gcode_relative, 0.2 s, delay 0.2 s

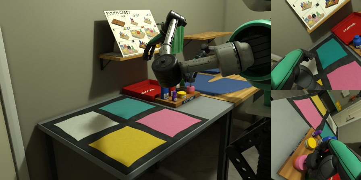R 577 -342 927, 26 -1 -97, 1 100 0, 45, tips 15 16 124, 21 76 125, 4 76 125, -13 70 122, -28 91 109. L 522 85 1136, 0 0 -100, -100 0 0, 96, tips 15 12 123, 21 -106 124, 4 -106 125, -12 -107 122, -28 -104 102. Base. Camera -217 1057 1365, 65 -70 -30, -74 -67 -3

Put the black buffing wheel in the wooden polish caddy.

T1 G91 G1 X0.2 Y-0.1 Z-0.4 A0.0 B0.0 C0.0 S30.5
